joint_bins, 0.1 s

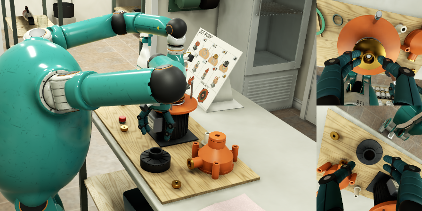R joints 106 83 -86 137 103 -78 -47, 314 -219 137, 0 0 -100, -52 85 0, 66, tips 0 -42 146, 12 41 147, -12 41 147. L joints 109 28 -70 79 -81 97 -9, 461 -44 197, 0 0 -100, 11 -99 0, 39, tips 0 28 145, 12 -27 146, -12 -27 146. Torso joints 473. Base. Camera -228 -1359 813, 39 82 -42, 91 -42 4

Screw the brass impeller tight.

128 128 128 128 128 128 128 132 128 128 128 128 128 128 128 128 128 129 129 126 128 130 126 170 78 128 128 128 128 128 128 128 128 128 128 128 128 128
